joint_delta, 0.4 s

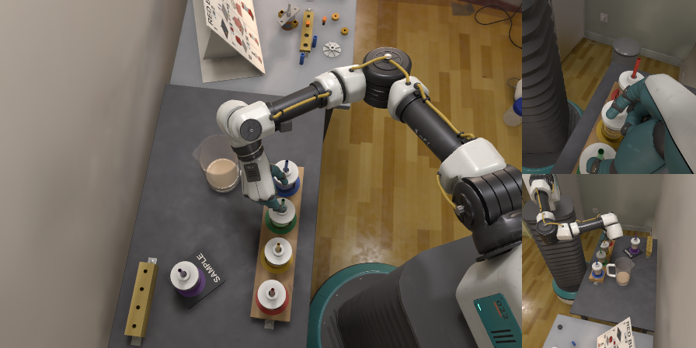R joints 0 73 99 119 -94 -47, 288 -390 234, -46 18 -87, 37 93 -1, 32, tips 15 14 125, 15 79 125, 7 43 74, -10 40 66, -21 39 59. Torso joints 444. Base. Camera 442 -77 1275, -11 -34 -93, -95 30 0

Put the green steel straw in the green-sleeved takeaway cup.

R430644520631612482500t500500500i500500500m500500500r500500500l500500499 B500500500
